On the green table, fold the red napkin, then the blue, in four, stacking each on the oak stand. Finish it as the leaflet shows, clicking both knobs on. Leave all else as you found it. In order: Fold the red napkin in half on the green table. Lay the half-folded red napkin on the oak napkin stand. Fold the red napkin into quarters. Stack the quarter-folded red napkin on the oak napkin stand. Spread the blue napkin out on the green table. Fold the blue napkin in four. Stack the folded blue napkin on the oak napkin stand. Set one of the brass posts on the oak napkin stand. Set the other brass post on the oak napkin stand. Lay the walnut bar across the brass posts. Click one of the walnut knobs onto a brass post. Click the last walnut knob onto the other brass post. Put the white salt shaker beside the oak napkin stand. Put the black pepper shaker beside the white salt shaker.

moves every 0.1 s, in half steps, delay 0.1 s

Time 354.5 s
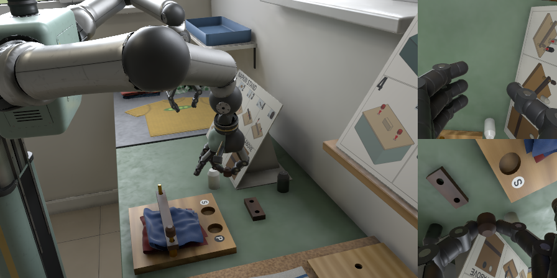C526 R500631472498596527401494514016t500482644i523580645m500516645r477578645e476534389 L470619570499600500597501524046t500533645i523469646m500469646r477469647e421524619

R378496520500426502500e507484523
R375500518500430500500
R381506516500440500500
R392514510500462502500
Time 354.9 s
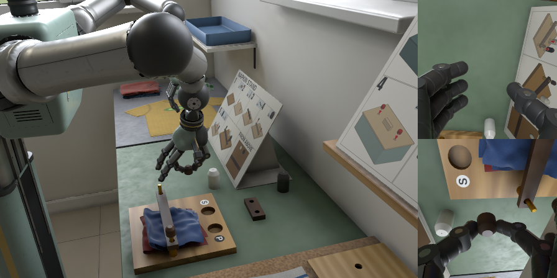C526 R474631477485596521408494462016t500482644i523580645m500516645r477578645e478530393 L470619570499600500597501524046t500533645i523469646m500469646r477469647e421524619

R412520504
R431518499
R451514498
R474508499
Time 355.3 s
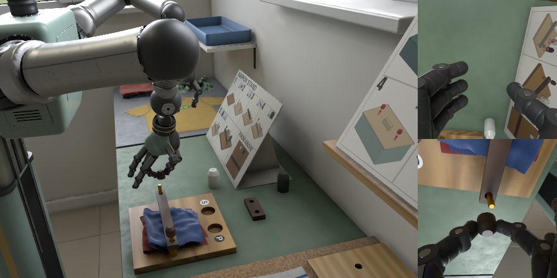C526 R456635478482596520413493452016t500482644i523580645m500516645r477578645e480533398 L470619570499600500597501524046t500533645i523469646m500469646r477469647e421524619

hold
hold
R500498498
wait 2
R500500500
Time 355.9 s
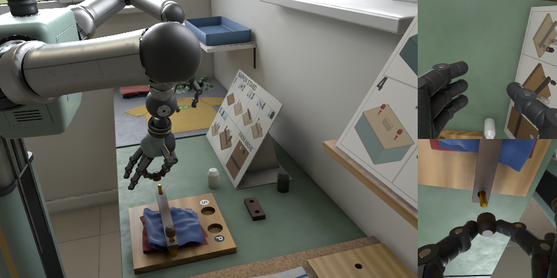C526 R454636478481596520412493452016t500482644i523580645m500516645r477578645e480534398 L470619570499600500597501524046t500533645i523469646m500469646r477469647e421524619

R502500500
hold
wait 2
Rt500528485m500461476
R501502494500498498500m500460475e500494500
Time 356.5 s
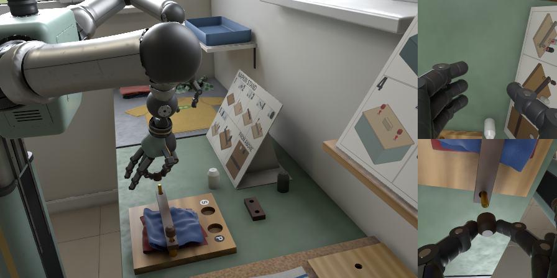C526 R455636478481596520412493452016t500482644i523580645m500516645r477578645e480534398 L470619570499600500597501524046t500533645i523469646m500469646r477469647e421524619

R503504490
R503504490500500498500t500528485
R501504490500500498500
R501506490
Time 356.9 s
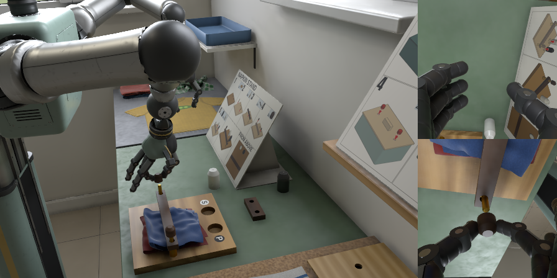C526 R456637477482597519413494452016t500482644i523580645m500516645r477578645e480534398 L470619570500600500597501524046t500533645i523469646m500469646r477469647e421523619

R501506492500500498500
R499508494
R499510496
R500510498
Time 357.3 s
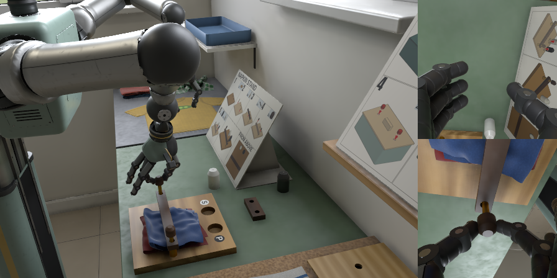C526 R456638475483597519413495451016t500482644i523580645m500516645r477578645e480535397 L470619570499600500597501524046t500533645i523469646m500469646r477469647e421523619

R498510498
R498510498
R498510498
R498510500
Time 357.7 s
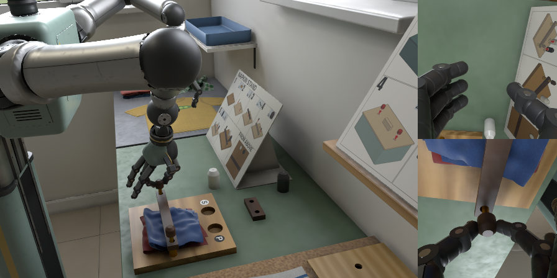C526 R456641475483597519413494451016t500482644i523580645m500516645r477578645e480537397 L470619570499600500597501524046t500533645i523469646m500469646r477469647e421523619

R498510498
R499514496
R499516496
hold
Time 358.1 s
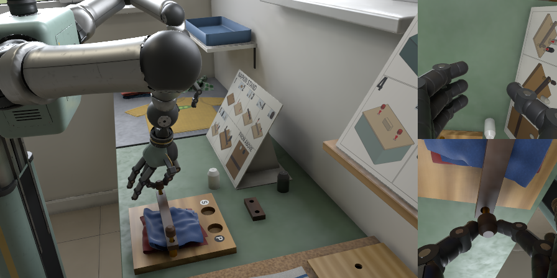C526 R456642475484597519413495451016t500483643i523580645m500516645r477578645e481538397 L470619570500600500597500524046t500533645i523469646m500469646r477469647e421523619

hold
Rt500514494m500477490
R497510496t500499500m500499500
R497504496m500499500
R497494496m500500501
R498484498t500500499m500499500
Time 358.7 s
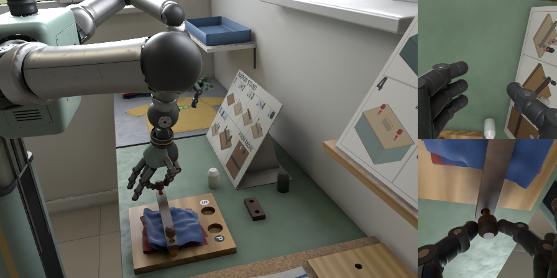C526 R456642475483597519413494451020t500481644i523580645m500519646r477578645e481538397 L470619570499600500597501524046t500533645i523469646m500469646r477469647e421523619

R498476498t500499500i500501499m500500499r500502499
R498462498t500495500i500503499m500504499r500503499
R498454498t500490501i500512493m500509500r500513493e492464497
R498466500t500489501i500513492m500511501r500517490
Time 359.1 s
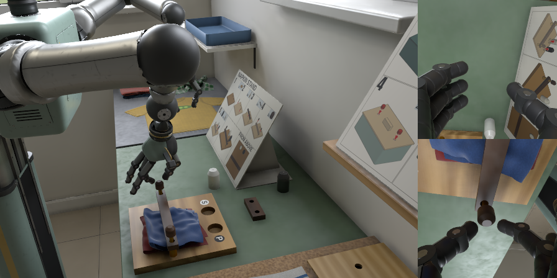C526 R456636475484597519413495452025t500478644i523583643m500521645r477581644e480535396 L470619570500600500597501524046t500533645i523469646m500469646r477469647e421523619

Rt500491501r500516490
R500498498i500509493r500512491
Ri500508494r500507494
R502500500500502500500t500498500i500508493m500502500r500505496
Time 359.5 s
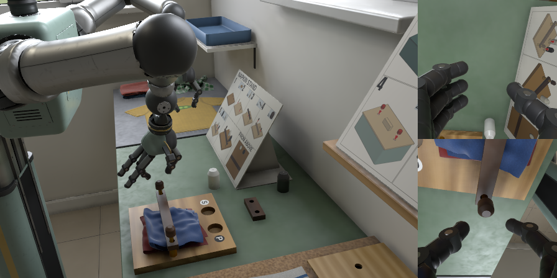C526 R456633475483597519413495451043t500469645i523596635m500530646r477599632e479531396 L470619570499600500597501524046t500533645i523469646m500469646r477469647e421523619

R514500512496518501500t500495500m500505500
R532498528492536501500t500492500m500508500
R550498544490554503500
R564498556486568504500
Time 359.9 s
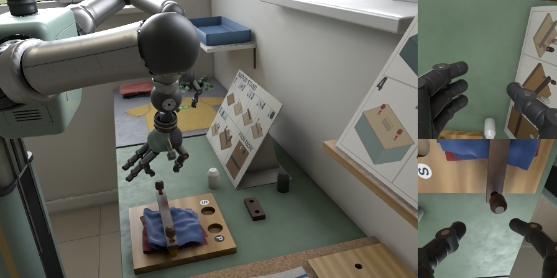C526 R461633480486597518405492469054t500464645i523602629m500535646r477603629e480531399 L470619570500600500597501524046t500533645i523469646m500469646r477469647e421523619

R575498563484578502500
R579496566484584502500e515500583
R577500565484584504500e511504587
R575504563484582502500
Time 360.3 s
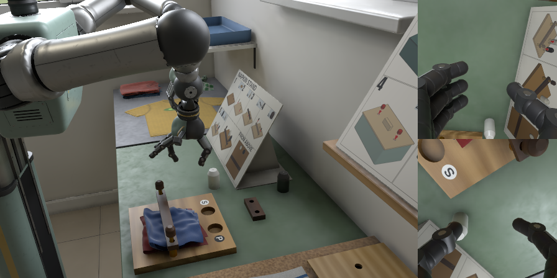C526 R479633493493599512405489528059t500461645i523602629m500538646r477603629e484532415 L470619570499600500597501524046t500533645i523469646m500469646r477469647e421523619

R566522554484574502500
R552544544488558502500
R532568526494534501500
R513580508
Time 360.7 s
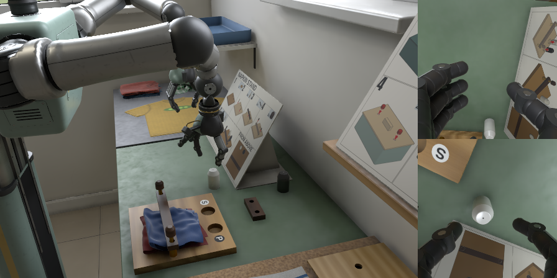C526 R492640505494600505430492571059t500461645i523602629m500538646r477603629e485537433 L470619571500600500597501524046t500533645i523469646m500469646r477469647e421523619

R502570498
R499550496
R498524498
hold
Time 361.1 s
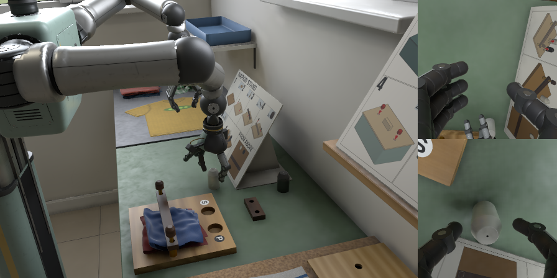C526 R493653505494600505432493573059t500461645i523602629m500538646r477603629e486547437 L470619570500600500597501524046t500533645i523469646m500469646r477469647e421523619

hold
hold
R504500497t500502500m500498500
R506502499t500505500m500495500
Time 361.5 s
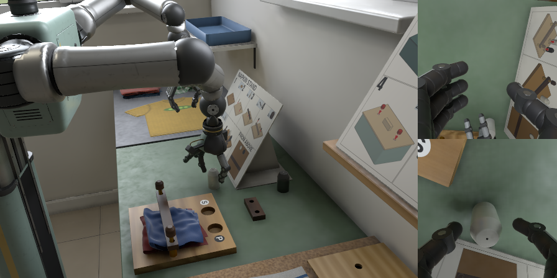C526 R493654505495600505432493573059t500461645i523602629m500538646r477603629e486548437 L470619570500600500597501524046t500533645i523469646m500469646r477469647e421523619

R504502499t500508500m500492500
Rt500511500m500489500
Rt500512500m500488500
Rt500501500m500497500
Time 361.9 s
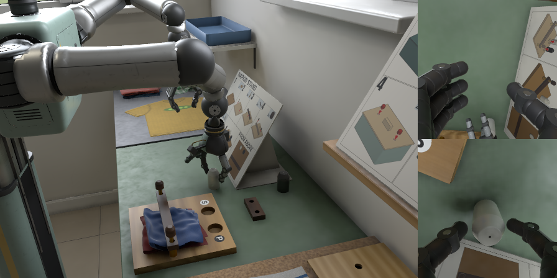C526 R495654505495600505432493573042t500469645i523602629m500529646r477603629e486548437 L470619570499600500597501524046t500533645i523469646m500469646r477469647e421523619

Rt500508498i500497503m500488497r500498502
Rt500514496i500494505m500478492r500495504
Rt500521493i500494505m500470488r500492506
Ri500494505m500473488r500494505
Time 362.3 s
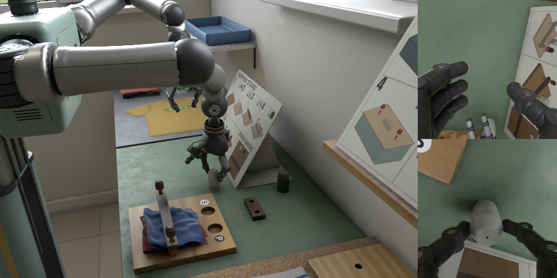C526 R495654505495600505432493573032t500473644i523599632m500523645r477599632e486548437 L470619570499600500597501524046t500533645i523469646m500469646r477469647e421523619

Rt500522493i500494505m500471488r500494505
Ri500493505r500493505
R498494498i500493505e501494504
R498474498t500520493i500494504e502478500
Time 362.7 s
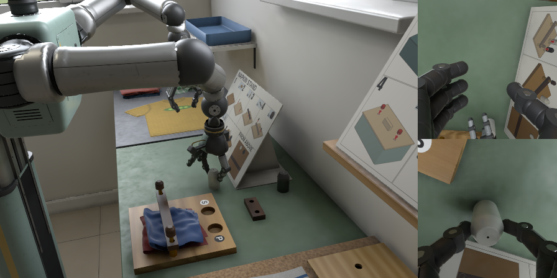C526 R495654505495600505432493573031t500474644i523591638m500523646r477591639e486548437 L470619570499600500597501524046t500533645i523469646m500469646r477469647e421523619

R497452492i500494503m500470487r500495503
R495448460
R492460424i500497502r500495503
R492476396i500495503
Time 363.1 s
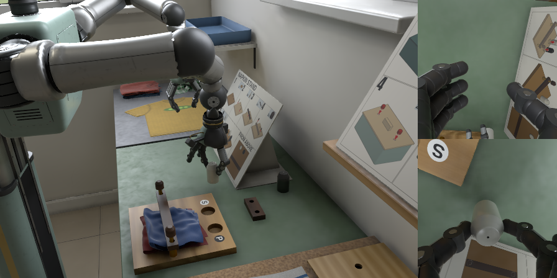C526 R494646500495600505432493573031t500474644i523585642m500523646r477586642e486542433 L470619571499600499597501524046t500533645i523469646m500469646r477469647e421523619

R491494384500500500500
R490504394i500498501r500498501e489492413
R490504411e486492425
R493502432e487496445
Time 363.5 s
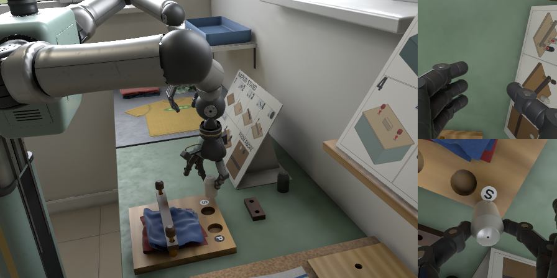C526 R492645477495600505432493573031t500474644i523581644m500523646r477583643e484539411 L470619570499600500597501524046t500533645i523469646m500469646r477469647e421523619

R496502452
R497500474
hold
hold
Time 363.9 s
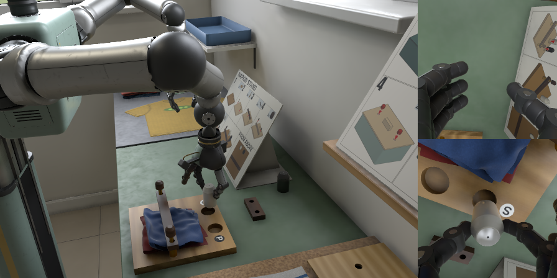C526 R491645469495600505432493573031t500474644i523582644m500523646r477582643e482539401 L470619570499600500597501524046t500533645i523469646m500469646r477469647e421524619

hold
hold
hold
R496502497
R493504493500500498500
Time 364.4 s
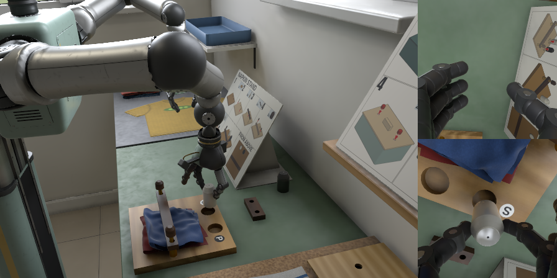C526 R491645469495600505432493573031t500474644i523582644m500523646r477582643e482539401 L470619570499600500597501524046t500533645i523469646m500469646r477469647e421523619

R493504491
R493504493502500498500
R493504493
R493504493
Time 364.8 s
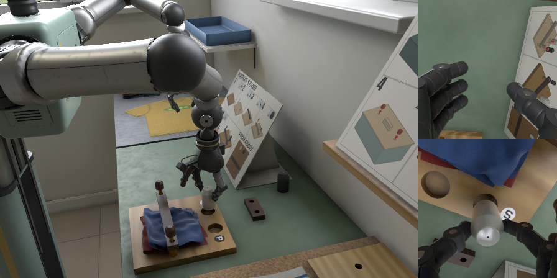C526 R490646468496600505432493573031t500474644i523582644m500523646r477582643e482539400 L470619570499600500597501524046t500533645i523469646m500469646r477469647e421523619

R495506495
R497508496
R497508496
R498508498
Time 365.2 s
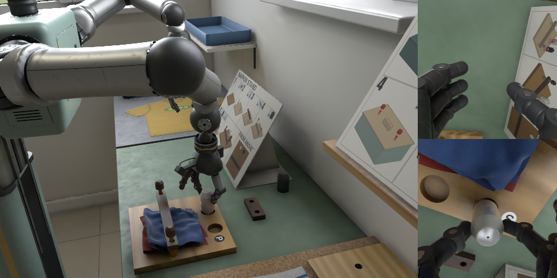C526 R489648467496600506432493573031t500474644i523582644m500523646r477582643e482540399 L470619570499600500597501524046t500533645i523469646m500469646r477469647e421523619

R498508498
R498508498
R498508498
R498508500
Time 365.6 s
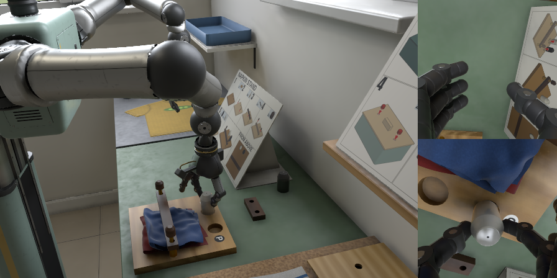C526 R489650467496600506432493573031t500474644i523582644m500523646r477582643e482542400 L470619570499600500597501524046t500533645i523469646m500469646r477469647e421523619

R500508500
R500508498
hold
R498500498
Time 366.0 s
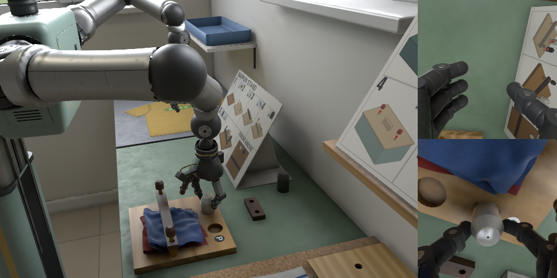C526 R489653467496600506431493573031t500474644i523582644m500523646r477582643e482543400 L470619570499600500597501524046t500533645i523469646m500469646r477469647e421523619

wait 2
Rt500511497m500484495
R498496498t500500501m500499500
Rt500499500m500501500
R500494498
R500482498t500500499
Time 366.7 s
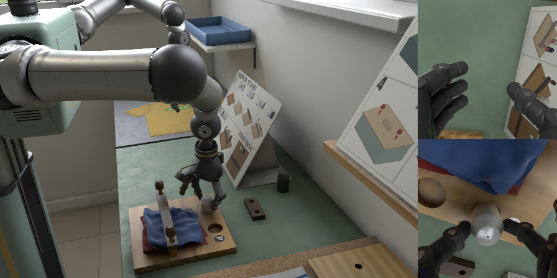C526 R489653467496600506431493573034t500473645i523582644m500525646r477582643e482543400 L470619570499600500597501524046t500533645i523469646m500469646r477469647e421523619

R498468498t500499499m500500499
R498456498t500495500i500501499m500504500r500501499
R498452498t500490500i500511493m500510500r500510494
R498468498t500489500i500513492m500512500r500513492
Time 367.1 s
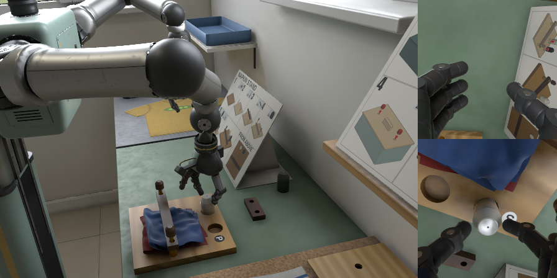C526 R489647467496600506432493573037t500471644i523582644m500526646r477582643e481540399 L470619570499600500597501524046t500533645i523469646m500469646r477469647e421523619

Rt500492500i500513491m500509500r500513491
R498500498500500500500i500511491r500509493
Ri500508493r500507494
R502496498i500506495r500506495e501492504
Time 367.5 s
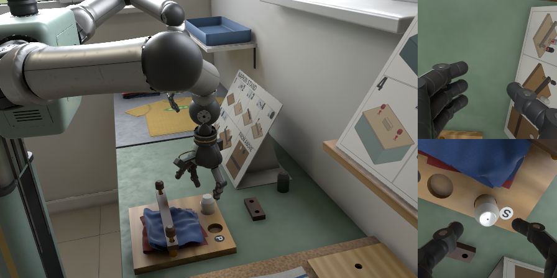C526 R489643467496600506432493573058t500462645i523596634m500537646r477596634e481538398 L470619570499600500597501524046t500533645i523469646m500469646r477469647e421523619

R518486498i500503498
R540478501i500502499
R561476506504490497500
R578478514510476497500
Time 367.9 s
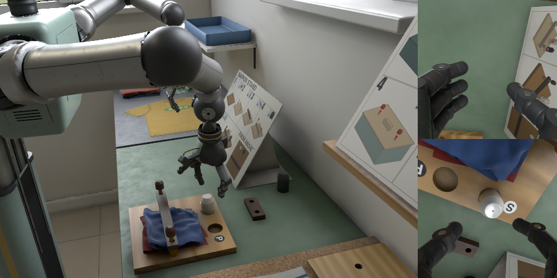C526 R494640467496600506432493573059t500461645i523603629m500538646r477602629e481536399 L470619570500600500597501524046t500533645i523469646m500469646r477469647e421523619

R592486524516456496500
R603494533523438493500e510502533
R606500539527430490500e512502543
R606502539527430490500
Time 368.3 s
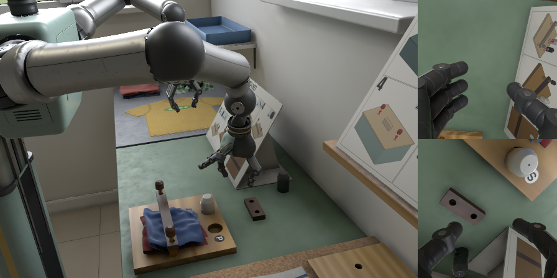C526 R514638472496599516412489547059t500461645i523603629m500538646r477603629e482535403 L470619570500600500597501524046t500533645i523469646m500469646r477469647e421523619

R606504541527430490500
R600506541527434490500
R585520545521448493500e510546620
R574532553513464494500e502562637
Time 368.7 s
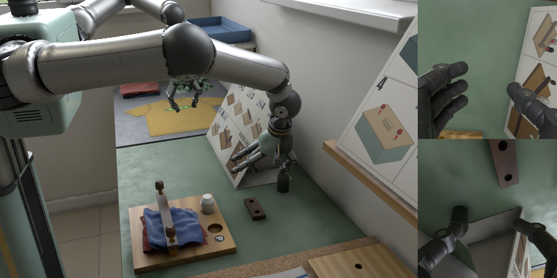C526 R536639481488594531401489495059t500461645i523603629m500538646r477602629e485539419 L470619570500600500597501524046t500533645i523469646m500469646r477469647e421524619

R549544554507482495500e494582622
R524554547503494496500e482594597
R504552532e482576563
R494542519
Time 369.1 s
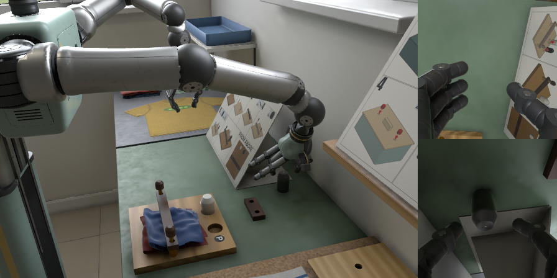C526 R548648492484592535403492477059t500461645i523603629m500538646r477602629e484554444 L470619571500600500597501524046t500533645i523469646m500469646r477469647e421523619

R495522505
hold
hold
hold
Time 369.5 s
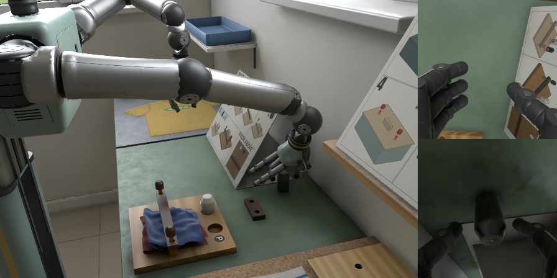C526 R548654495485592535403493477059t500461645i523603629m500538646r477602629e483560448 L470619570500600500597501524046t500533645i523469646m500469646r477469647e421523619

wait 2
R494498497
hold
R494496497
hold
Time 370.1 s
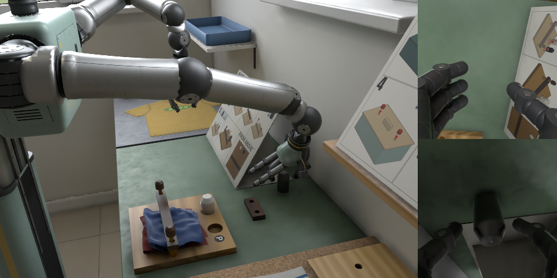C526 R548654495485593535403493478059t500461645i523603629m500538646r477602629e483560448 L470619570499600500597501524046t500533645i523469646m500469646r477469647e421523619

hold
R492500497t500501500m500499500
R490500497t500504500m500496500
Rt500508500m500492500
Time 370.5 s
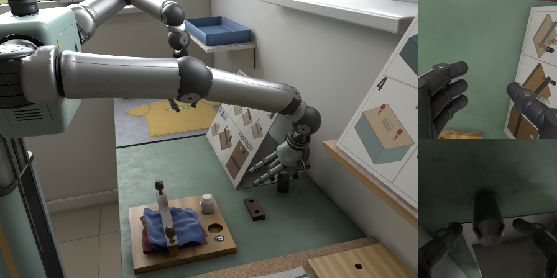C526 R548654495485593535403493478059t500461645i523603629m500538646r477602629e483559447 L470619570499600500597501524046t500533645i523469646m500469646r477469647e421523619

Rt500510500m500490500
Rt500512500m500489500
Rt500505500m500496500
Rt500506499i500499501m500492499r500499501
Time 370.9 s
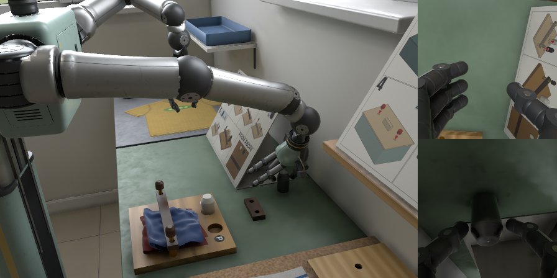C526 R547654495485593535403493478040t500470645i523603629m500528646r477602629e483559447 L470619570499600500597501524046t500533645i523469646m500469646r477469647e421523619

Rt500512496i500496503m500481494r500496503
Rt500520493i500493506m500471488r500493506
Rt500520493i500494505m500472488r500494505
Rt500521493i500494505m500471488r500494505
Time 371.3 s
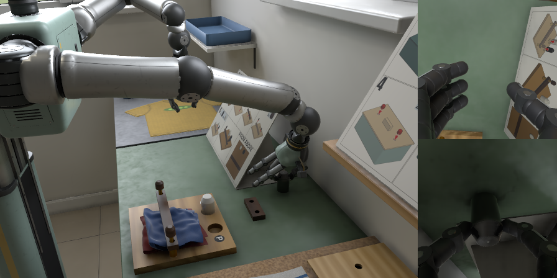C526 R547654495485593535403493478032t500474644i523599632m500523645r477599632e483559447 L470619570499600500597501524046t500533645i523469646m500469646r477469647e421523619

Ri500494505r500494505
R496494497i500494504r500494505
R495478491
R493460479i500496502
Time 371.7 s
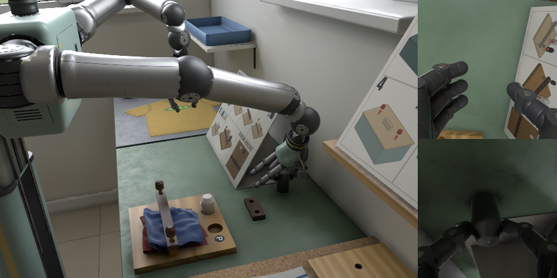C526 R547654495485593535403493478031t500474644i523591638m500523645r477592638e483559446 L470619570499600500597501524046t500533645i523469646m500469646r477469647e421523619

R488452453i500495503
R475450429500496500500i500494503
R454456413500480500500i500494503r500501499
R433466408500460500500e497458418
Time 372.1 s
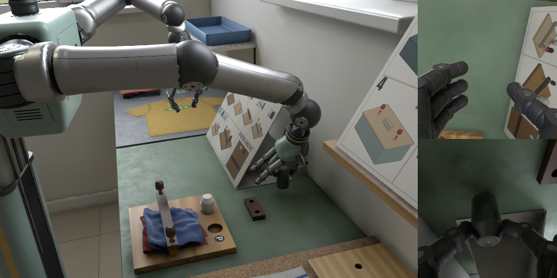C526 R545645487485593535403494477031t500474644i523585642m500523645r477588641e486547432 L470619571499600500597501524046t500533645i523469646m500469646r477469647e421523619

R416482412500442502500i500495502e497476434
R409492421500430502500e494482456
R406496426498424502500e496482466
R402496426498422500500e493486465
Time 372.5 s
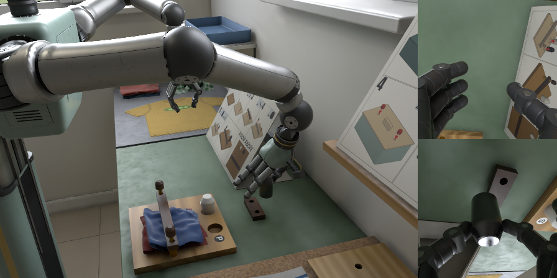C526 R528641468473593527419494441031t500474644i523579644m500523645r477585643e485538415 L470619570499600500597501524046t500533645i523469646m500469646r477469647e421524619

R402498428500422502500e492484469
R404502432500428502500e492490467
R411512449498452502500
R419520466498478502500
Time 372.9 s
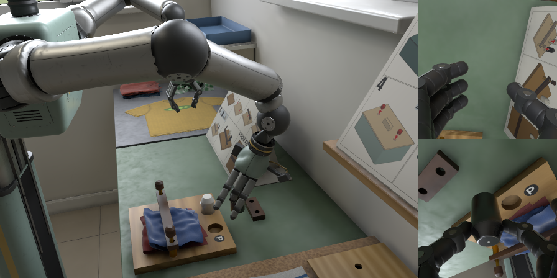C526 R507640453463593509463494407031t500474644i523579644m500523645r477584643e483535405 L470619570499600500597501524046t500533645i523469646m500469646r477469647e421523619

R437522482
R455518492
R475510497500500500500
hold
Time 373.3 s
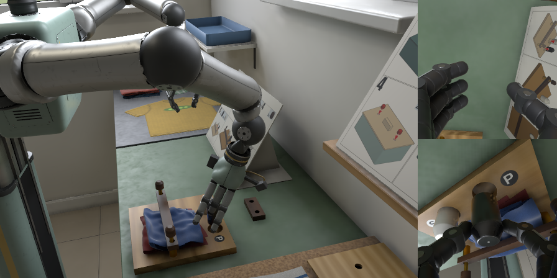C526 R493645448462592504473493404031t500474644i523579644m500523645r477584643e480536397 L470619570499600500597501524046t500533645i523469646m500469646r477469647e421523619

hold
R498498498
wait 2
R500500500
hold
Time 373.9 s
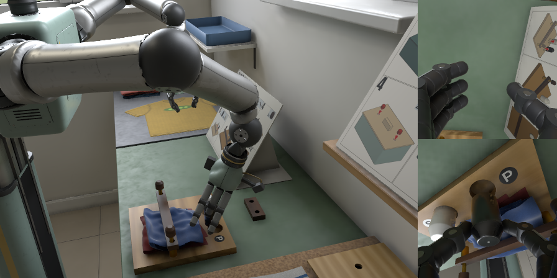C526 R492645448462592504473493404031t500474644i523579644m500523645r477584643e480537396 L470619570499600500597501524046t500533645i523469646m500469646r477469647e421523619

hold
hold
R500500498
R501502496500498498500
R503506496
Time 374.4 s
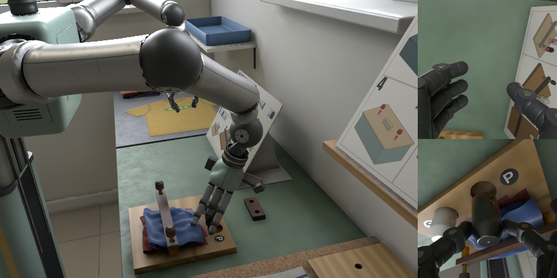C526 R493646448462592504473493404031t500474644i523579644m500523645r477584643e480537397 L470619570499600500597501524046t500533645i523469646m500469646r477469647e421523619

R504506497498498498500
R504508497
R502508498
R500508498
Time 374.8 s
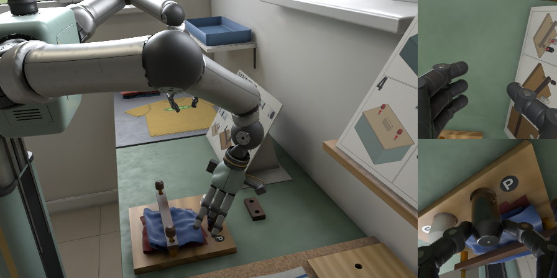C526 R494648448463593503474492404031t500474644i523579644m500523645r477584643e481537398 L470619570499600500597501524046t500533645i523469646m500469646r477469647e421523619

R500508498
R498508498
R498508498
R498508498
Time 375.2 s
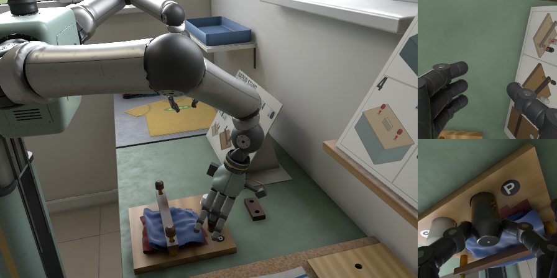C526 R494650447463593503474492404031t500474644i523579644m500523645r477584643e481539398 L470619570499600500597501524046t500533645i523469646m500469646r477469647e421523619

R498510500
R498510500e502518502
R498508498e501522496
R497506496e501516496
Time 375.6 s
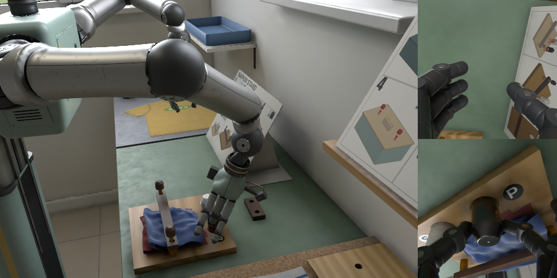C526 R494652448463593503474492404031t500474644i523579644m500523645r477584643e481541399 L470619570499600500597501524046t500533645i523469646m500469646r477469647e421523619

hold
hold
R498498500
hold
